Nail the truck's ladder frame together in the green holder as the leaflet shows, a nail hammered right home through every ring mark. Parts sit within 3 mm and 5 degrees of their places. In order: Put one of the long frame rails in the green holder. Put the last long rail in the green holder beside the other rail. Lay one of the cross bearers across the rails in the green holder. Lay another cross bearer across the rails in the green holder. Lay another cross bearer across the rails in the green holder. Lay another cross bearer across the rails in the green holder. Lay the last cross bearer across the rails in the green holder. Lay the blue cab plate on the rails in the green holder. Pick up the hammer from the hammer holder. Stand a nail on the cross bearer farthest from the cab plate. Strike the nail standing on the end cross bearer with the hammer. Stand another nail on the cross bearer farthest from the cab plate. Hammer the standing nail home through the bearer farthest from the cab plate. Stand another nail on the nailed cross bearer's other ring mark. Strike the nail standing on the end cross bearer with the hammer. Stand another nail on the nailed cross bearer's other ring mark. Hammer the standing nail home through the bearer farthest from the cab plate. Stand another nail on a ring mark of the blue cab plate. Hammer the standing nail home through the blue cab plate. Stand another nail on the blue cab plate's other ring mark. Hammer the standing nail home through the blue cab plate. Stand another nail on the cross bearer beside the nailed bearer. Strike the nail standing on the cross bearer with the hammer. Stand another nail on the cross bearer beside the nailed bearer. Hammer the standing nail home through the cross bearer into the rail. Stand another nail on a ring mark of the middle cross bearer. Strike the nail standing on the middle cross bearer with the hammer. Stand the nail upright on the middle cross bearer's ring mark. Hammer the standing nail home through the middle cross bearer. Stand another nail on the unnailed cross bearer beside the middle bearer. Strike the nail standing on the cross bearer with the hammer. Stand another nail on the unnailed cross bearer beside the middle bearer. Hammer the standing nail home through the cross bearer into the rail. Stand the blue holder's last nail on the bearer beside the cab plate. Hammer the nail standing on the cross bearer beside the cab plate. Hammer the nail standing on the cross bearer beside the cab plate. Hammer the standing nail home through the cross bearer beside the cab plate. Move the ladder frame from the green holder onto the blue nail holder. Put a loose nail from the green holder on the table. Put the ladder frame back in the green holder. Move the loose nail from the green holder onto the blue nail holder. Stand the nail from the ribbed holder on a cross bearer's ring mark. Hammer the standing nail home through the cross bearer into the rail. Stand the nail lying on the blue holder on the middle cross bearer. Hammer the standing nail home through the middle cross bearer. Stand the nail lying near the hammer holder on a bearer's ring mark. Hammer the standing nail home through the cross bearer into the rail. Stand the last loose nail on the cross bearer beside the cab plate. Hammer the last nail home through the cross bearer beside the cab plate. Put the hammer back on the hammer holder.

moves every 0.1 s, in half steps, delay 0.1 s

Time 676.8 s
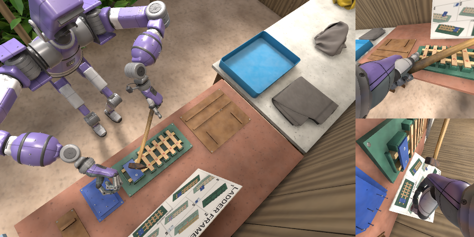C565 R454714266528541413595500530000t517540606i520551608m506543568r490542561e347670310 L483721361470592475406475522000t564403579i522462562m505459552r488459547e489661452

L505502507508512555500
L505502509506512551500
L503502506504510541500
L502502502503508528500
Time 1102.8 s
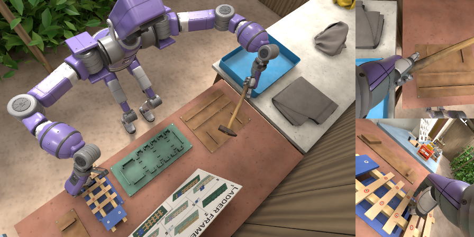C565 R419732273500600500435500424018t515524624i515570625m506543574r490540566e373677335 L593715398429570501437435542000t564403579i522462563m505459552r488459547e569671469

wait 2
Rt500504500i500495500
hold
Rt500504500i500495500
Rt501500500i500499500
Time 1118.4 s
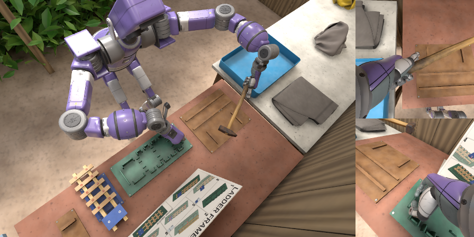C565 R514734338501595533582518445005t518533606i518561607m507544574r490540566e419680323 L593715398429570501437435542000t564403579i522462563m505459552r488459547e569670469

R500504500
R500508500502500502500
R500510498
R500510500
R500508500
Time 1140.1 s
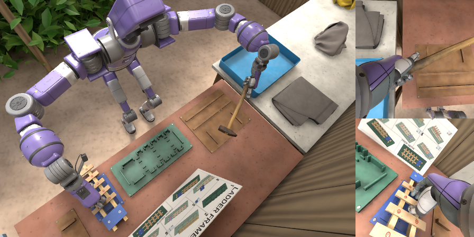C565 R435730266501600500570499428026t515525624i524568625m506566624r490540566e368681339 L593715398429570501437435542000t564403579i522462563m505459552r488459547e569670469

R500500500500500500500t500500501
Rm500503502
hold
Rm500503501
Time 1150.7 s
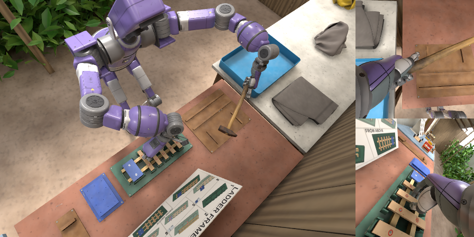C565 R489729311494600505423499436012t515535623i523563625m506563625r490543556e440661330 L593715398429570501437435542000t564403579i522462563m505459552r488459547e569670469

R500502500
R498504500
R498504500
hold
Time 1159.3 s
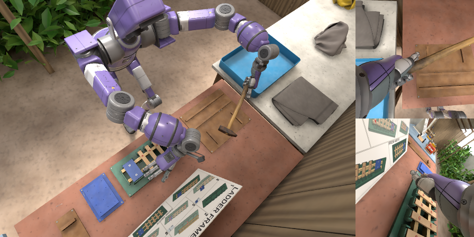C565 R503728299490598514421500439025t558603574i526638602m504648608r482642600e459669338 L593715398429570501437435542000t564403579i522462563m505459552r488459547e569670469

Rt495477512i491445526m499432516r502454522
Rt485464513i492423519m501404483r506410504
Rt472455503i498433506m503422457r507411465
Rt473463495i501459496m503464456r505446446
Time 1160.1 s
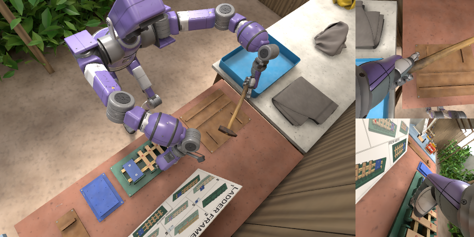C565 R503728299490598514421500438000t523546582i517548624m506543577r490541567e459669338 L593715398429570501437435542000t564403579i522462563m505459552r488459547e569670469

R504516504i500498500m500500498
R503522506500500502500i500499500
R504520504i500501500
R502516502
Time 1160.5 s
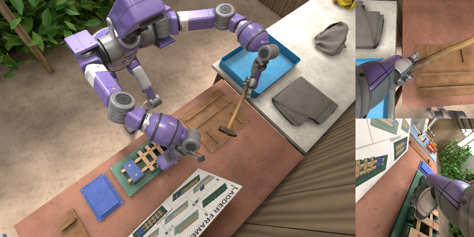C565 R503731300489598514421500438000t521544580i517547624m506543574r490541567e460671338 L593715398429570501437435542000t564403579i522462563m505459552r488459547e569670469

R498516502
R498512502i500502501
Ri500502501
hold
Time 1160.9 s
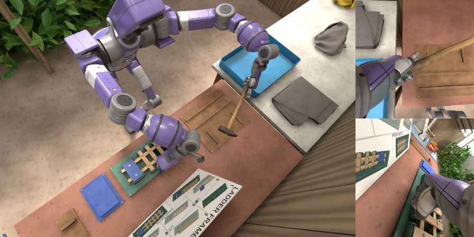C565 R503734300489598514421500439000t521544580i518546624m506543574r490541567e460672338 L593715398429570501437435542000t564403579i522462563m505459552r488459547e569670469

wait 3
R500500500
hold
R500502500
hold
hold
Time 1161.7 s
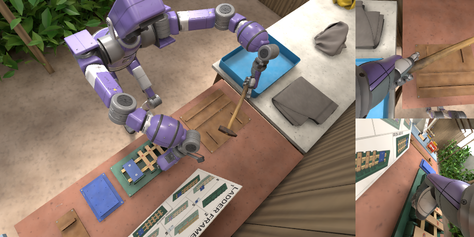C565 R503734300489598514421500439000t521544580i518547624m506543574r490541567e460673338 L593715398429570501437435542000t564403579i522462563m505459552r488459547e569670469

hold
R496500500
R494500501500498498500
hold
hold
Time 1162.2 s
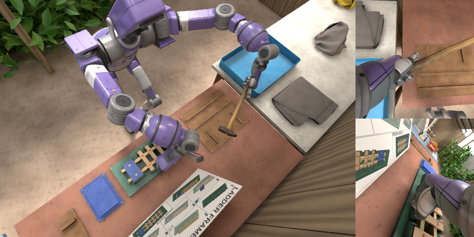C565 R502734301489598514422500438000t521544580i518547624m506543574r490541567e459672337 L593715398429570501437435542000t564403579i522462563m505459552r488459547e569670469

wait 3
R498502500
hold
R500500500
hold
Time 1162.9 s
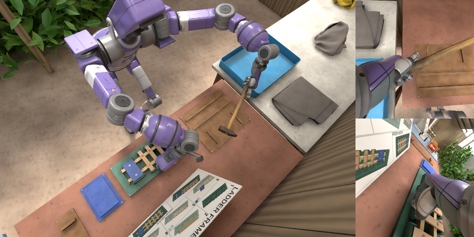C565 R502734301489598514422500438000t521544580i518547624m506543574r490541567e459672337 L593715398429570501437435542000t564403579i522462563m505459552r488459547e569670469

R500500500
R500502500
hold
hold
hold
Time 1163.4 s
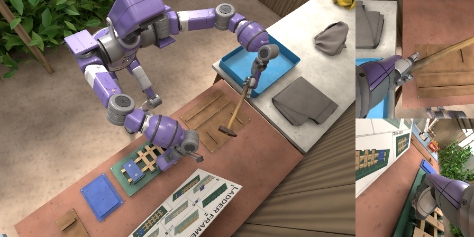C565 R503735300489598514422500438000t521544580i518547624m506543574r490541567e459672337 L593715398429570501437435542000t564403579i522462563m505459552r488459547e569670469

hold
hold
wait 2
R498502500
hold
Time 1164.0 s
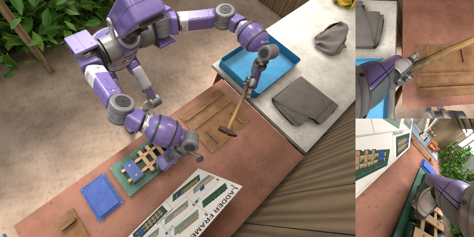C565 R503735301489598514422500438000t521544580i518547624m506543574r490541567e459672337 L593715398429570501437435542000t564403579i522462563m505459552r488459547e569670469

R500504500
Ri499501500
hold
hold
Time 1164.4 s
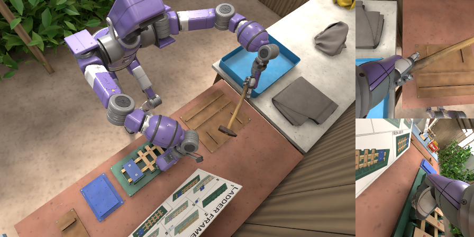C565 R502735300489598514422500438000t521544580i517547624m506543574r490541567e459672337 L593715398429570501437435542000t564403579i522462563m505459552r488459547e569670469

hold
hold
hold
Ri499503501
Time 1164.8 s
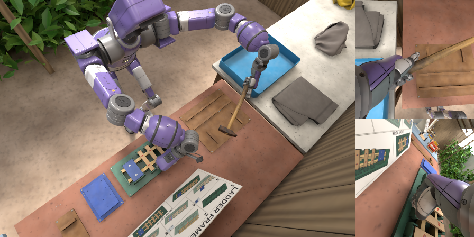C565 R502735300489598514422500438000t521544580i518546624m506543574r490541567e459672337 L593715398429570501437435542000t564403579i522462563m505459552r488459547e569670469

R500502500
R500502498i499504501
R502502496i499504501
R502502496
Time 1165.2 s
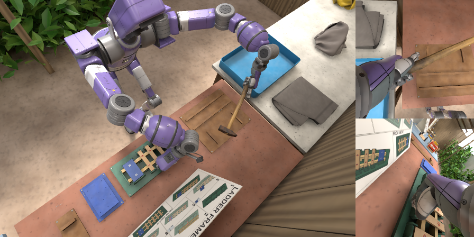C565 R503735300489598514422500438000t521544580i517546624m506543574r490541567e459673337 L593715398429570501437435542000t564403579i522462563m505459552r488459547e569670469

R502502496i499505501
R500502496
R502502496
R503502494i499506502
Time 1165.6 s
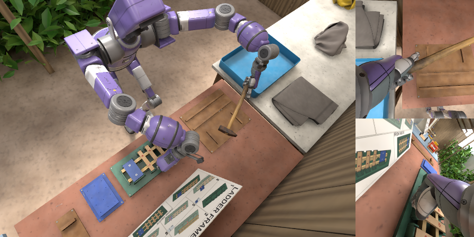C565 R503735299489598514422500438000t521544580i517546624m506543574r490541567e460673338 L593715398429570501437435542000t564403579i522462563m505459552r488459547e569670469

hold
R502502496i499506502
hold
hold
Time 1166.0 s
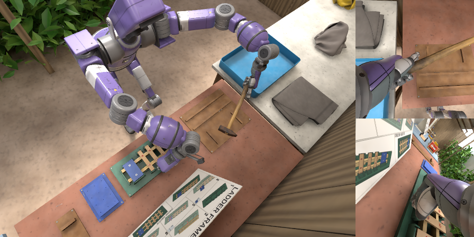C565 R504735299489598514422500438000t521544580i517549625m506543574r490541567e461674338 L593715398429570501437435542000t564403579i522462563m505459552r488459547e569670469

R498502498i499503501
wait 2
R500498500i499502500
R498488500
R498478500i499500500
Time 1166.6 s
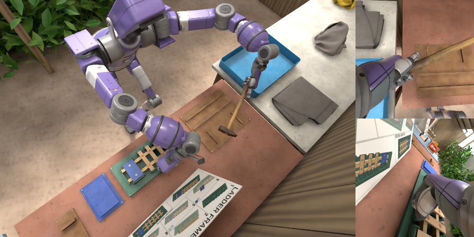C565 R504734299489598514422500438000t521544580i517551625m506543574r490541567e461673338 L593715398429570501437435542000t564403579i522462563m505459552r488459547e569670469

R494468499i500498500
R492464501
R494476501i500497499
hold
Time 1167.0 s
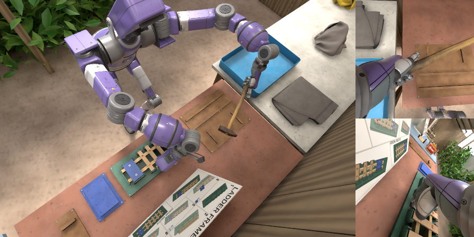C565 R502728299489598514422500438000t521544580i517549625m506543574r490541567e459669337 L593715398429570501437435542000t564403579i522462563m505459552r488459547e569670469

Ri500499500
hold
R500498500
R500494500496500498500
R500490502492502495500
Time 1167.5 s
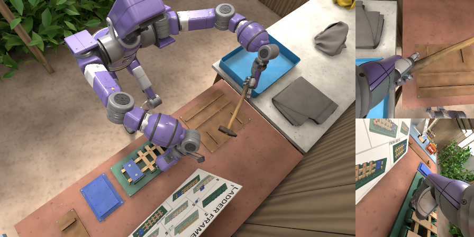C565 R503728299490599514422500438000t521544580i517547624m506543574r490541567e458669337 L593715398429570501437435542000t564403579i522462563m505459552r488459547e569670469

R498488502492502495500
R500490502494500495500
R500494500496500498500
hold
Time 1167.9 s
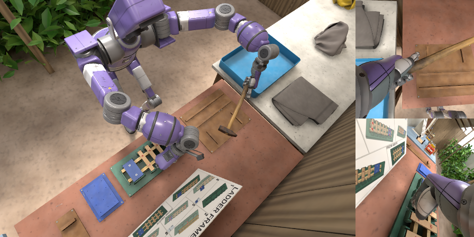C565 R503725299493599509421500438000t521544580i517547624m506543574r490541567e456667336 L593715398429570501437435542000t564403579i522462563m505459552r488459547e569670469

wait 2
Rt500501502i500504501
Rt499498518i498518504
Rt497481538i497539504
Rt495458541i498550500
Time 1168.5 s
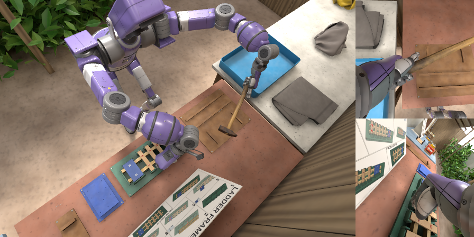C565 R503725299493599508421500439000t521544591i517555627m506543574r490541567e456667336 L593715398429570501437435542000t564403579i522462563m505459552r488459547e569670469

Rt495448525i499540497
Rt497463507i500524495
Rt499481498i500511497
Rt500493498
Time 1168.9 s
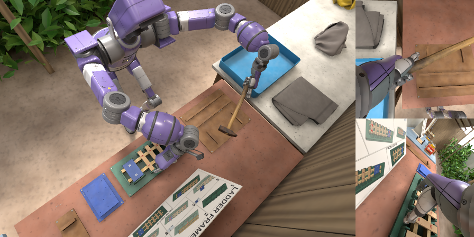C565 R503725299493599508421500439065t515493624i515603625m506543574r490541567e456667336 L593715398429570501437435542000t564403579i522462563m505459552r488459547e569670469

hold
R500506502t500508501i500494502
R500518502t499513501i500489501
R502528504t500514500i500488501
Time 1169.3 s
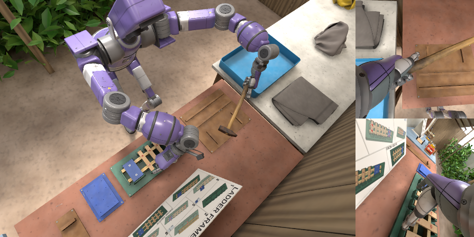C565 R503726299493599508421500438065t515493624i515602625m506543574r490541567e456668336 L593715398429570501437435542000t564403579i522462563m505459552r488459547e569670469

R502528504t500511495i500489497
R502522504t500511488i500489489
R500510502t501511484i501487483
Rt501509487i501490486
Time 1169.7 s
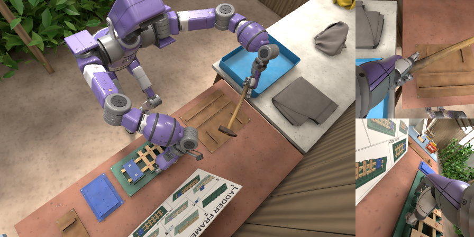C565 R503732300493599508421500438038t515510617i515584619m506543574r490541567e456670336 L593715398429570501437435542000t564403579i522462563m505459552r488459547e569670469

Rt501511492i501490492
Rt500511497i501490498
Rt501511499i501489500
Rt501508500i501488500
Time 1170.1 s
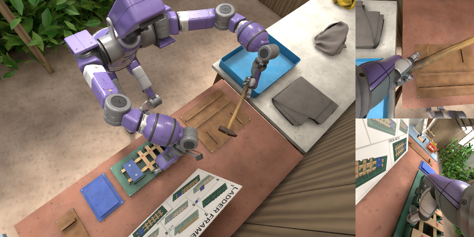C565 R503732300493599508421500438019t516523606i517570608m506543574r490541567e456670336 L593715398429570501437435542000t564403579i522462563m505459552r488459547e569670469

Rt501505500i501495500
Rt501503500i501495500
Rt500505500i500497500
Rt500499499i501494498m500500499r500500499
